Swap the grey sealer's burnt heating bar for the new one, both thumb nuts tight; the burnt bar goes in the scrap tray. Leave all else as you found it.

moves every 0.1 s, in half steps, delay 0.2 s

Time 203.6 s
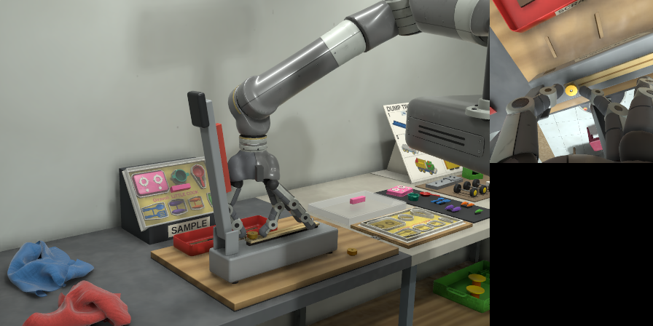C513 R505606551500600500598500522028t500473676i530620662m500525678r470623658e589488570

R500500500500504500500t500505500m500495500r500501499
R500500500500510500500
R500500500500514500500t500501500m500499500
R500500500500518500500t500503499i500499501m500495498r500498502
R500500500500542500500t500506498i500496504m500490496r500494505e495486497
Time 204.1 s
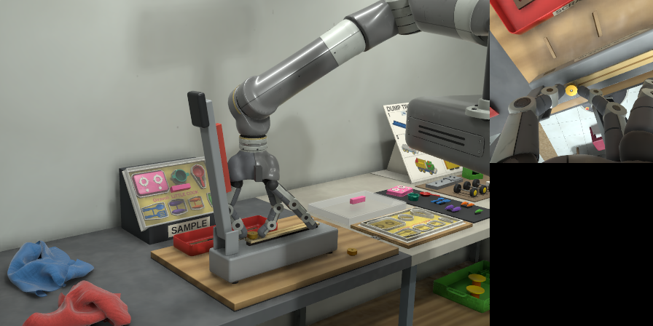C513 R505606551500600500599500513022t500477676i530624657m500522678r470625657e588488570

R500500500500576500500t500509497i500492507m500485495r500493506
R500498498500596500500i500491507r500492506e486466490
R500498498500602500500t500508497i500492506r500492506
R500500500500602500500i500492506r500492506e479464485
R500500500500602500500i500492505r500492505
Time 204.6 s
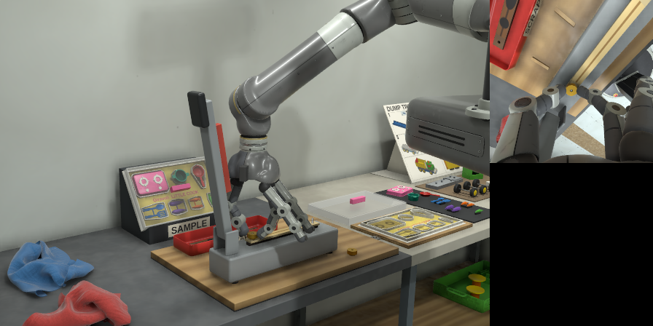C513 R505606551500600500584500446018t500478675i530615665m500520677r470615664e584480567

R500500500500602500500i500492505r500492505e475466482
R500500500500602500500i500494504r500492505
R500502502500576500500i500493504r500492505
R500502502500532498500r500492505
Ri500497501r500493503
